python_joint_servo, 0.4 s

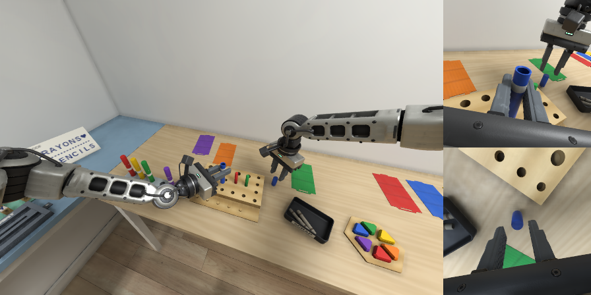R joints 96 30 -120 82 -80 64 -75, 505 -175 76, 0 0 -100, 84 55 0, 32. L joints 72 44 -115 112 -57 -35 -53, 466 23 128, 66 -73 -16, -74 -67 0, 17. Torso joints 432. Base. Head 5 40. Camera 125 7 514, 76 6 -64, 8 -100 0
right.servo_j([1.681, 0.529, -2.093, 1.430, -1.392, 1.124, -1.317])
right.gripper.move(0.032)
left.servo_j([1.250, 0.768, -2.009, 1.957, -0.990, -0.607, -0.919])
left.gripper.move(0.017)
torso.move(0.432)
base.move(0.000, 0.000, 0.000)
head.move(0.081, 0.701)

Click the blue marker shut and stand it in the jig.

right.servo_j([1.641, 0.514, -2.099, 1.405, -1.411, 1.093, -1.317])
left.gripper.move(0.000)
